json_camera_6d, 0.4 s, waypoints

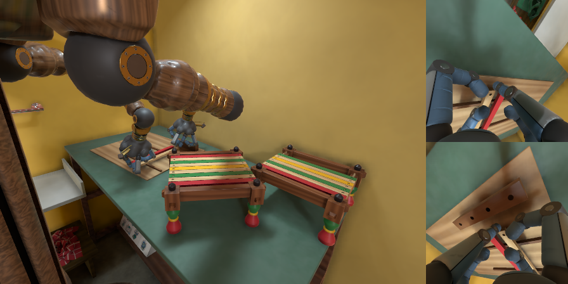R -195 16 1236, -29 81 51, -42 38 -83, 15, tips 0 0 179, 34 0 132, 0 34 132, -34 0 132. L -389 108 986, -40 72 57, -82 0 -57, 15, tips 0 0 179, 34 0 132, 0 -34 132, -34 0 132. Base. Camera 517, 3 -93 -37
{"right": {"position": [-0.195, 0.016, 1.236], "rotation": [0.863, 0.450, -0.230, -0.417, 0.378, -0.827], "gripper": 0.015, "thumb": [0.000, 0.000, 0.179], "index": [0.034, 0.000, 0.132], "middle": [0.000, 0.034, 0.132], "ring": [-0.034, 0.000, 0.132]}, "left": {"position": [-0.389, 0.108, 0.986], "rotation": [0.409, 0.693, -0.594, -0.821, -0.005, -0.571], "gripper": 0.015, "thumb": [0.000, 0.000, 0.179], "index": [0.034, 0.000, 0.132], "middle": [0.000, -0.034, 0.132], "ring": [-0.034, 0.000, 0.132]}, "base": [0.000, 0.000, 0.000]}

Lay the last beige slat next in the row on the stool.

{"right": {"position": [-0.198, 0.030, 1.239], "rotation": [0.863, 0.450, -0.229, -0.417, 0.379, -0.826], "gripper": 0.015, "thumb": [0.000, -0.001, 0.179], "index": [0.034, 0.000, 0.132], "middle": [0.000, 0.034, 0.132], "ring": [-0.035, 0.000, 0.132]}, "left": {"position": [-0.387, 0.119, 0.995], "rotation": [0.400, 0.697, -0.595, -0.824, -0.011, -0.567], "gripper": 0.015, "thumb": [0.000, 0.000, 0.179], "index": [0.034, 0.000, 0.133], "middle": [0.000, -0.035, 0.132], "ring": [-0.034, 0.000, 0.132]}, "base": [0.000, 0.000, 0.000]}
